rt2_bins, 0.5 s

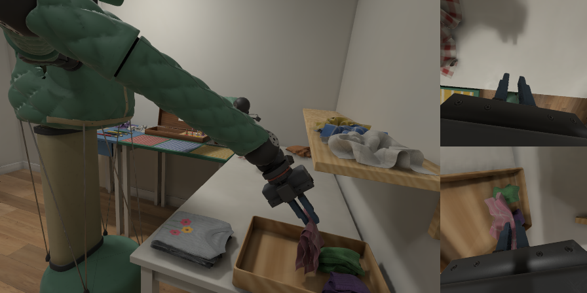R 1000 -305 923, 67 0 -74, 74 0 67, 10. L 680 355 917, 17 -14 -98, -2 -99 14, 20. Base. Camera 931 -849 1213, -29 92 -25, 94 32 8

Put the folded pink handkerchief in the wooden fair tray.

0 116 127 107 129 133 129 241 128 128 128 128 128 128 209 128 128 128
